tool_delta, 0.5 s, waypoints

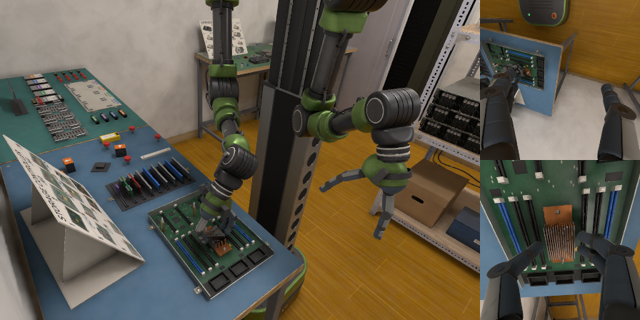R -25 654 574, 0 100 1, 77 -1 64, 53, tips 0 -35 145, 12 34 147, -12 34 146. L 287 448 486, -31 95 5, 66 25 -71, 126, tips 0 75 145, 12 -74 147, -12 -74 147. Base. Camera 702, 4 57 82, 100 -7 0

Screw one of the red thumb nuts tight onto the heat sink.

R602492460500500514485t500507500i500492500m500492500 L500500500 B500500500
